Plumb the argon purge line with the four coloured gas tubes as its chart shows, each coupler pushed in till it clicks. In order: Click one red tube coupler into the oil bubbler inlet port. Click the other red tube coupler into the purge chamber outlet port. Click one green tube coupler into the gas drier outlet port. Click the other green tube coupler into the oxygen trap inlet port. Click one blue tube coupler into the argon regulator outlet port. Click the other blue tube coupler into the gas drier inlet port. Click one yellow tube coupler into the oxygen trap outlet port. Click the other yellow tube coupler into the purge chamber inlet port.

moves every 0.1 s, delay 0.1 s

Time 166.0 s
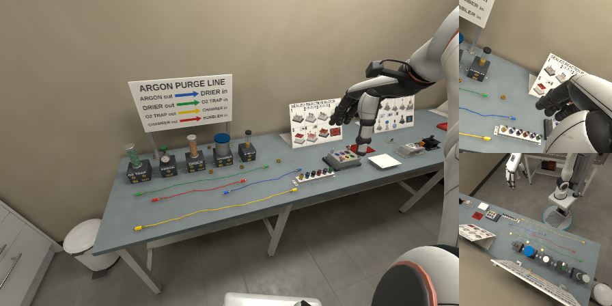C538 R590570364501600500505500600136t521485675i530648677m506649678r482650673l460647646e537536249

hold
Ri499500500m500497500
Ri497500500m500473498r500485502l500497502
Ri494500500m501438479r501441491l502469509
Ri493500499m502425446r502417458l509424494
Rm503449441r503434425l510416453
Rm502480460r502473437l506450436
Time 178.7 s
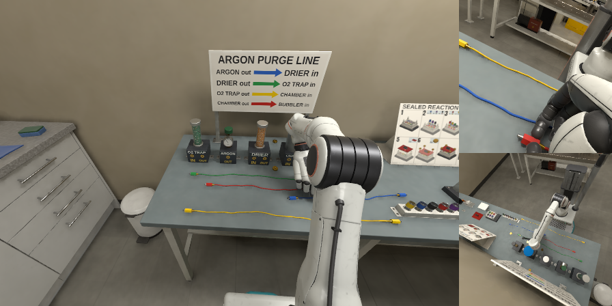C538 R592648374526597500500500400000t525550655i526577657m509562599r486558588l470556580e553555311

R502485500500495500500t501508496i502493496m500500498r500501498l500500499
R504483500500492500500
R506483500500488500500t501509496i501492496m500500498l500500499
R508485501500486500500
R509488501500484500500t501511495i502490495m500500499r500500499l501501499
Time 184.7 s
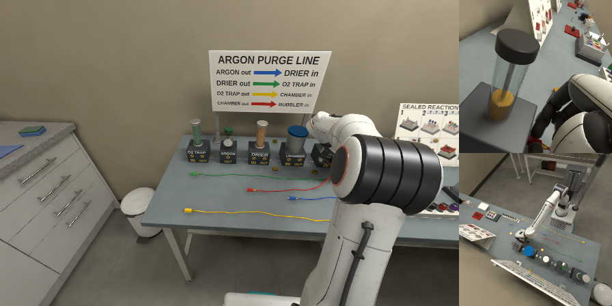C538 R619638407503597524599499490001t522550655i526580658m509565589r486562579l468560572e555545296

R497496488500499500500t500496500i499502499
R495490481500496500500t501493500i498509499m500498505r500499502l500499502
R492485477501492501500t501488500i498515498m500497510r500497508l501497508
R488481476501488501500t501487500i498516499m500497511r500498505l501498505
R483481477501485501500t501492500i499509500m499500509r500498508l502497505
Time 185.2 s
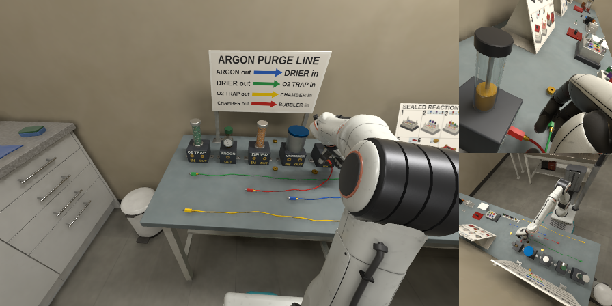C538 R615632396499597526600500504023t523535654i524598656m509561600r486559586l469557578e551540283

R476484480500483500500t501498500i500502500m499501506r500498507l501498504
R469489482500482500500m500501504r500499507l501498504
R463494485500481501500m500500502r500500503
R460497487500481501500l500501502
R458500488500481501500r500500501
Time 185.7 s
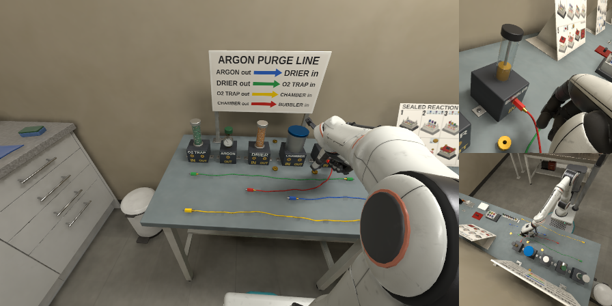C538 R598628389492597524594499535024t524535654i524598656m509562605r486557593l470555583e544536263

R456501488500481501500l500501502
R457501488500481501500
R457500488500481501500
R457500489500481502500
R456501489499481502500
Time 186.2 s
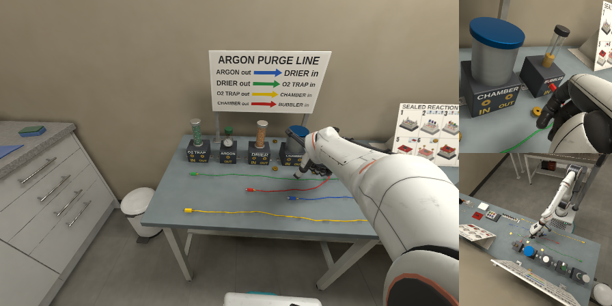C538 R575629382485597520576498565024t524535654i524598656m509562605r486557594l469555585e541536248

R456501489499480502500
R456500489500480502500
R457500489500481502500
R456501489500481502500
R456501489500481502500
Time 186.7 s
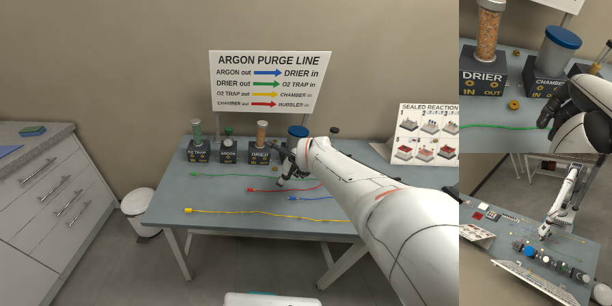C538 R551629375479597513549498587024t524535654i524598656m509562605r486557594l469555585e540538238

R456502489500480502500
R459505490500481502500
R463511490499482502500
R471514492499484502500
R477515493500487502500
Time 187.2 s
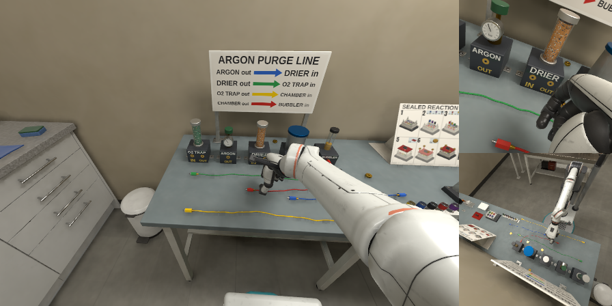C538 R530635369476597505515499599024t524535654i524598656m509562605r486557594l469555585e542538235

R484514495500491501500
R490511496500494501500
R495506498
hold
hold
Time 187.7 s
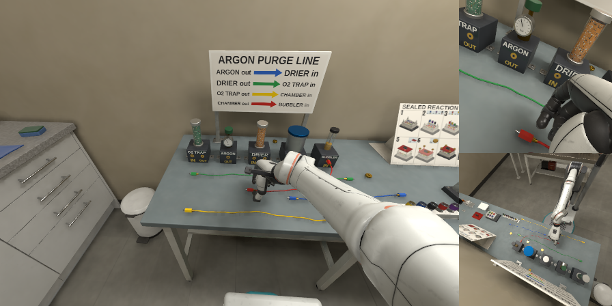C538 R526639367476597503507499600024t524535654i524598656m509562605r486557594l469555585e542538237

hold
R500504506500499500500t500506500i500495500
R499509511500498500500
R498513513500497501500i500495500
R499514512i501495500
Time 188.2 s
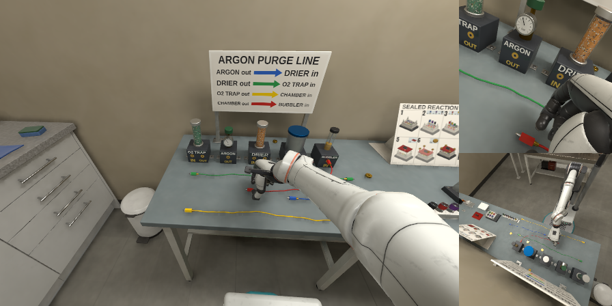C538 R525642371475597502504499600016t524540655i524594656m509562605r486557594l469555585e542537243

R500514508500499500500i501495500
R500512504t501502500i501495500m500500501
R500509502t500503500i500495500
R500507500t500503500i500495500
R500504500t500503500i500495500
